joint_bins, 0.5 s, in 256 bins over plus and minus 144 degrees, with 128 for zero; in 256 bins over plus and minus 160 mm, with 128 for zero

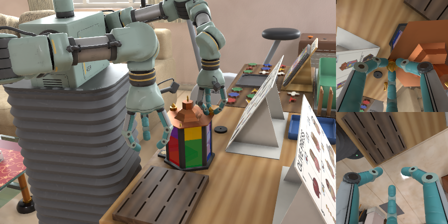R joints 125 67 -120 113 -111 106 -104, 416 -381 1020, 0 0 -100, 39 -92 0, 44, tips 0 -30 147, 26 15 147, -26 15 147. L joints 106 8 -115 85 -96 83 -83, 516 2 943, 0 1 -100, -64 -77 0, 20, tips 0 18 146, 15 -9 145, -16 -9 145. Torso joints 359. Base. Camera 664 -1075 1412, -25 88 -40, 97 24 -6

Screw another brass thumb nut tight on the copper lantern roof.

128 128 128 128 128 128 128 80 128 128 128 128 128 128 128 128 128 128 128 128 128 128 127 120 8 128 125 127 126 129 127 131 129 127 128 128 128 128
